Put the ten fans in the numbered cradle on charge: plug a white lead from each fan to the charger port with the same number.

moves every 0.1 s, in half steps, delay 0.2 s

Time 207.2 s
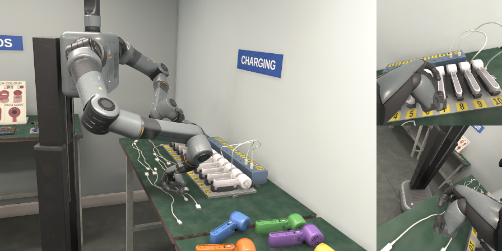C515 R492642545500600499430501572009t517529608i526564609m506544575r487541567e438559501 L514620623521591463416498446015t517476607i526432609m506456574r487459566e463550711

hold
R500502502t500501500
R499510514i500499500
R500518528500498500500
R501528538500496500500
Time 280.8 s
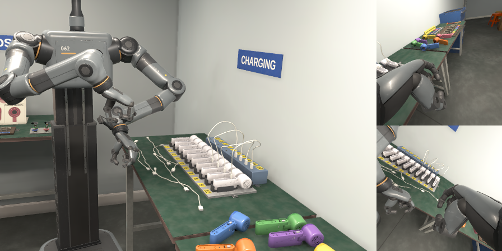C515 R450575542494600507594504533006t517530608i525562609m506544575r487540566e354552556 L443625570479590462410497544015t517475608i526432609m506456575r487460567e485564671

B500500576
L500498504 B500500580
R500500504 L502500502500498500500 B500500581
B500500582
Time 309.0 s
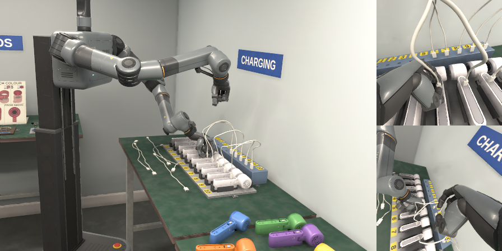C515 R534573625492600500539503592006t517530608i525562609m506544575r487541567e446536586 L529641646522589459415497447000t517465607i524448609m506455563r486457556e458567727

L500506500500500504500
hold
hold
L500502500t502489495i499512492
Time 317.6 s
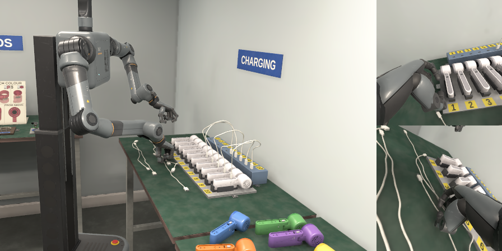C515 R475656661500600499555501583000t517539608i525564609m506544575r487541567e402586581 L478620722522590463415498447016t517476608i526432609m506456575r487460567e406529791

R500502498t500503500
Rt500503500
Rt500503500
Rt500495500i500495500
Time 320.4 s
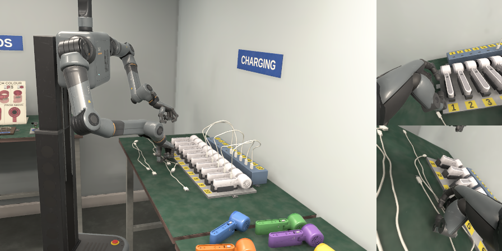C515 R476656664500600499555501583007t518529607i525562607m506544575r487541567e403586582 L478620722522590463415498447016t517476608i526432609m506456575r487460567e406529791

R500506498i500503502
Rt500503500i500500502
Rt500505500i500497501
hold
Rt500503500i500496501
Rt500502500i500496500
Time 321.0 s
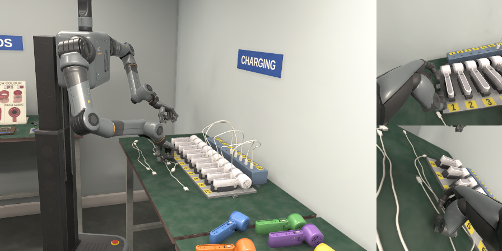C515 R476656664500600499555501583005t518531607i525561608m506544575r487541567e403586582 L478620722522590463415498447016t517476608i526432609m506456575r487460567e406529791

Rt500502500i500496500
Rt499503500i500501500
Rt499503500
Rt500504500
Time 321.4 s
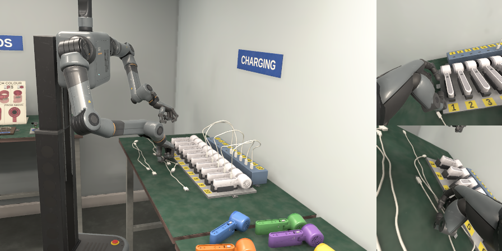C515 R476656664500600499555501583000t518535608i525559609m506544575r487541567e403586583 L478620723522590463415498447016t517476608i526432609m506456575r487460567e406529791

hold
Rt500503500
Rt500503500
Rt500503500
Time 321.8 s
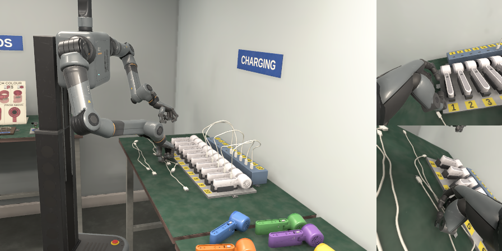C515 R476656664500600499555501583000t517539607i525560609m506544575r487541567e403586583 L478620722522590463415498447016t517476608i526432609m506456575r487460567e406529791

Rt500503500
Rt500503500
Rt500503500
Rt500503500
Rt500504500
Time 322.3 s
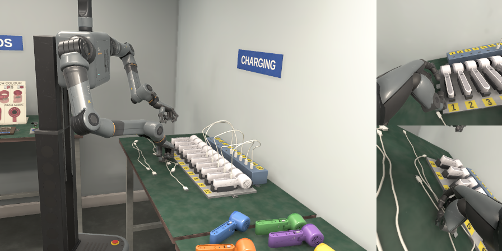C515 R476656664500600499555501583000t517542607i525560609m506544575r487541567e403586583 L478620722522590463415498447016t517476608i526432609m506456575r487460567e406529791

Rt501501499i500497499
Rt501507495i499491496m500500497r500500498
Rt503512492i499486493r500500497
Rt503513492i499485492m500500497
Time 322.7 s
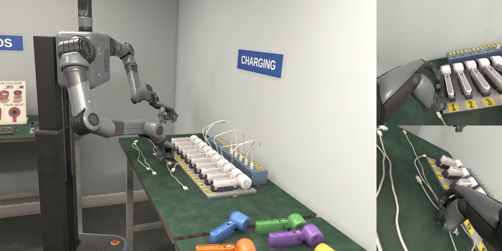C515 R476656664500600499555501583000t517545607i525560608m506544575r487541567e403586583 L478620722522590463415498447016t517476608i526432609m506456575r487460567e406529791

Rm500500497r500500497
Rm500500497r500500497
Rm500500497
Rt503512492m500500497r500500497
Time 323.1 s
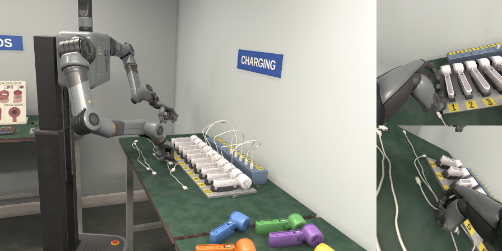C515 R476656664500600499555501583000t518546606i525558608m506544571r487541563e403586583 L478620723522590463415498447016t517476608i526432609m506456575r487460567e406529791

Rm500500497
Rm500500497r500500497
Rm500500497r500501497
Rm500500497
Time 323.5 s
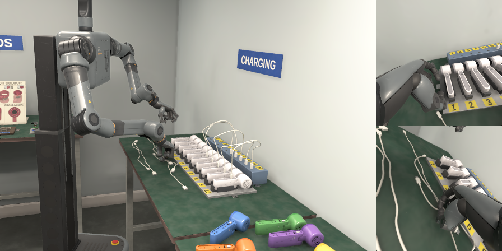C515 R476656664500600499555501583000t518546606i525558608m506544567r487541560e403586583 L478620723522590463415498447016t517476608i526432609m506456575r487460567e406529791

Rm500501498
R499502494r500501499
R499482492498496502500
R503458488500492504500
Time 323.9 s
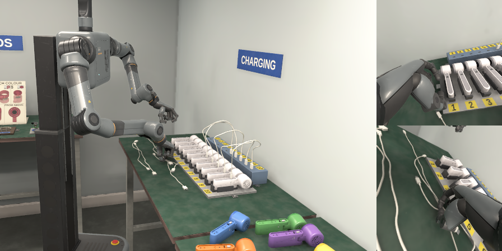C515 R476656664500600499555501583000t518546606i525558608m506545564r487542557e403586583 L478620723522590463415498447016t517476608i526432609m506456575r487460567e406529791

R508432477503488506500t503513492i499486492
R513418465501484506500 L500500500
R514412455501482508500
R516414448501484508500i499486491
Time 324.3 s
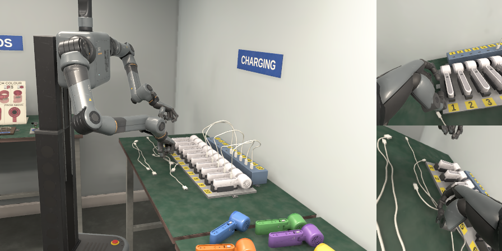C515 R477646660497600499550502587000t518546606i525558608m506545564r486542556e408581574 L478620722521590462415498447016t517476608i526432609m506456575r487460567e406529791

R515414446501484508500t503514491
R517416444501484508500
R519418442501484508500
R519420442501484508500
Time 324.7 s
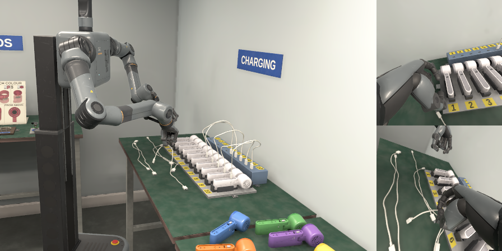C515 R480627650493600499539504592000t518546607i525558609m506545564r486542556e414570563 L478620722521590463415498447016t517476608i526432609m506456575r487460567e406529791

R519420440501484506500
R519420438501484506500
R519422438501484508500
R519422438499484508500 L500500496
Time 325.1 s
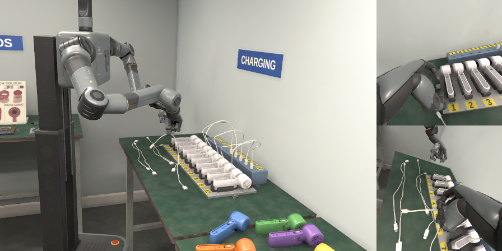C515 R484610637489599498528505596000t518546607i525558609m506545564r486542556e418559556 L478620723521590463415498447016t517476608i526432609m506456575r487460567e406529791

R521422438499484506500 L504504476
R521426438499486506500 L508508449e527546486
R518438448501488506500 L511512421e542570474
R513452461501492506500 L515514400
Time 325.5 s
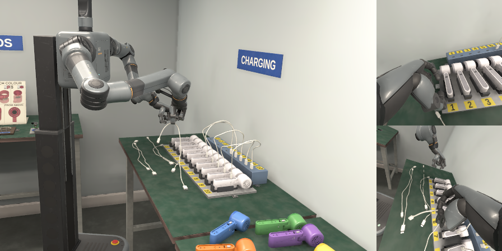C515 R488593624485599497516506599000t518546607i525558609m506545564r486542556e421550552 L479621719521590462415498447016t517476608i526432609m506456575r487460567e409534789

R506458477 L515514392
R503454492 L515514392e553588439
R500454500 L513516392e554580429
R500458500 L515516394e552572423
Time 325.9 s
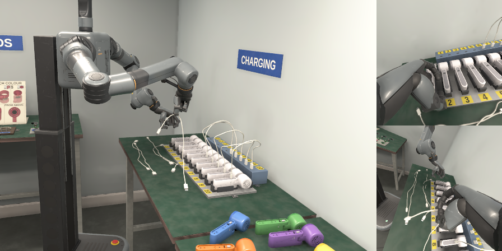C515 R490583617482598496511506599000t518546607i525558609m506545564r486542556e423547551 L482624701521590463415498447016t517476608i526432609m506456575r487460567e416548783

R501464492 L515514394500500502500e547564418
R502466482500498500500 L515514394e543556412
R504466476 L515514392e538548408
R502466478 L513514392e536542403
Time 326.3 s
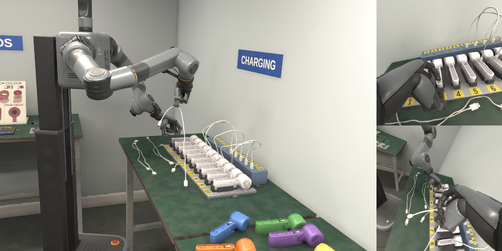C515 R490573616482598496511506599000t518546607i525558609m506545564r486542556e424542550 L485627675521590463415498447016t517476608i526432609m506456575r487460567e430567761

R501464488 L513514394e531534401
R500460496 L515514394e525526399
R500458502 L513514400e520518402
R500456502 L512514409e516512408
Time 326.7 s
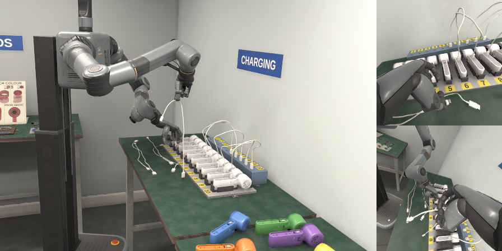C515 R491567612482598496511506599000t518546607i525558609m506545564r486542556e424540549 L488630654521591463415498447016t517476608i526432609m506456575r487460567e436574745

R500464502 L510510431e510506431
R500474502 L506504455e504502453
R500486502 L502502480e502500478
hold
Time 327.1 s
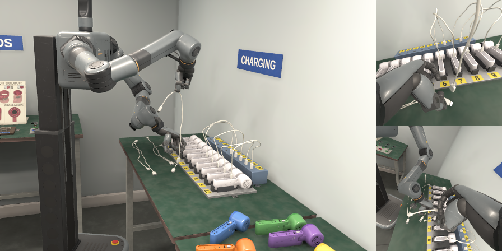C515 R491557612482598496511506599000t518546607i525558609m506545564r486542556e427536550 L491633634521591463415498447016t517476608i526432609m506456575r487460567e439577724

hold
hold
L500500500
R498500498 L500500498
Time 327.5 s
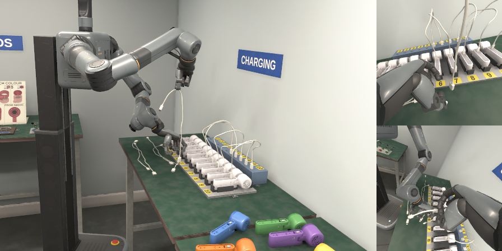C515 R491556612482598496511506599000t518546607i525558609m506545564r486542556e427536550 L491633632521590463415498447016t517476608i526432609m506456575r487460567e439576723

hold
hold
hold
hold
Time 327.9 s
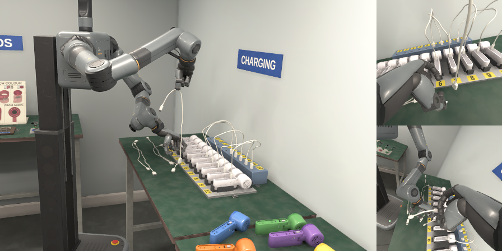C515 R491556612482598496511506599000t518546607i525558609m506545564r486542556e427536550 L491633632521590463415498447016t517476608i526432609m506456575r487460567e439577723

hold
hold
hold
hold
